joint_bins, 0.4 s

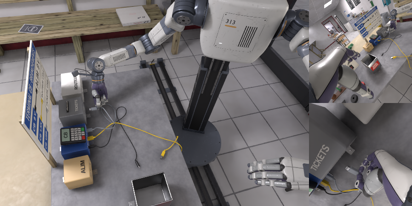R joints -25 26 48 92 64 -77 109, 331 -566 874, 84 39 -36, -29 -23 -93, 0, tips 18 36 107, 20 52 109, 7 45 63, -10 42 56, -22 42 51. L joints 74 20 -46 49 107 -90 -62, 651 93 1179, -11 -33 -94, -2 94 -33, 96, tips 15 12 123, 21 -106 124, 4 -106 125, -13 -107 122, -28 -104 102. Torso joints 818. Base. Camera 956 -214 1774, -63 -7 -77, -18 98 6

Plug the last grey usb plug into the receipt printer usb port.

137 129 130 105 137 129 127 0 128 129 127 128 128 128 128 128 128 128 128 128 128 128 128 128 128 128 129 128 128 128 255 128 128 128 128 128 128 128 128 128 128 128 128 128 128 128 128 128 128 128
